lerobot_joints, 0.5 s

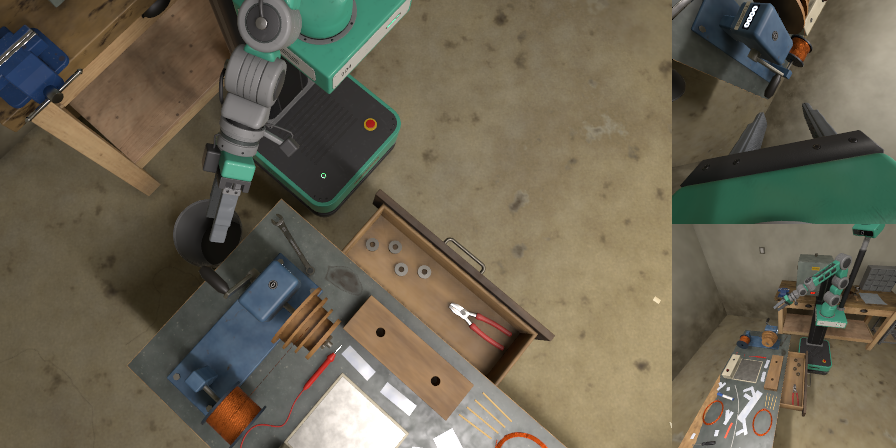R joints 61 -13 13 126 10 2 -116, 261 -487 462, 22 -76 -61, 67 -33 66, 62. Torso joints 538. Camera 520 -470 1265, -12 14 -98, 75 66 0
{"j1.pos": 61.0, "j2.pos": -13.2, "j3.pos": 12.9, "j4.pos": 126.0, "j5.pos": 10.3, "j6.pos": 2.3, "j7.pos": -116.2, "grip.pos": 57, "t1.pos": 538.4}

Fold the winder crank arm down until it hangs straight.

{"j1.pos": 84.7, "j2.pos": 7.8, "j3.pos": 13.7, "j4.pos": 107.9, "j5.pos": -27.2, "j6.pos": 11.3, "j7.pos": -92.1, "grip.pos": 46, "t1.pos": 538.5}
